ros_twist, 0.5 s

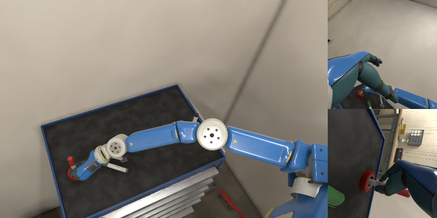R 825 46 54, 76 -2 -65, 1 100 -2, 4, tips 16 34 125, 15 61 126, 6 45 63. L 515 188 292, 25 -97 6, -90 -26 -35, 96, tips 15 12 123, 21 -106 124, 4 -106 125. Camera 417 310 1004, 20 -57 -79, -89 -44 9

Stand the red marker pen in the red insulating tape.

right_twist: {linear: {x: 0.000, y: 0.000, z: 0.000}, angular: {x: 0.00, y: 0.00, z: 0.00}}
right_gripper: {position: 0.016}
right_thumb: {thumb_x: -0.001, thumb_y: -0.039, thumb_z: 0.004}
right_index: {index_x: -0.003, index_y: 0.039, index_z: 0.005}
right_middle: {middle_x: 0.000, middle_y: -0.002, middle_z: 0.003}
left_twist: {linear: {x: 0.000, y: 0.000, z: 0.000}, angular: {x: 0.00, y: 0.00, z: 0.00}}
left_gripper: {position: 0.096}
left_thumb: {thumb_x: 0.000, thumb_y: 0.000, thumb_z: 0.000}
left_index: {index_x: 0.000, index_y: 0.000, index_z: 0.000}
left_middle: {middle_x: 0.000, middle_y: 0.000, middle_z: 0.000}
